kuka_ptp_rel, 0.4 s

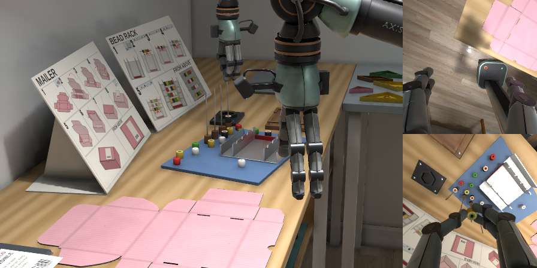R joints -8 52 90 52 -81 -108, 383 -516 182, 0 0 -100, -30 95 0, 7, tips 0 -12 145, 12 11 147, -12 13 146. L joints -1 36 115 38 -109 105, 396 362 262, 0 0 -100, 0 -100 0, 126, tips 0 75 145, 12 -74 147, -12 -74 147. Torso joints 931. Base. Camera 586 1206 599, -7 -95 -32, -100 8 -2

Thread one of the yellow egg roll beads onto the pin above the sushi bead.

R: PTP_REL {A1 1.98, A2 3.42, A3 -8.25, A4 4.99, A5 2.36, A6 -8.55}
R: GRIP(0.0)
L: PTP_REL {A1 -0.11, A2 0.15, A3 0.10, A4 0.14, A5 0.10, A6 0.10}
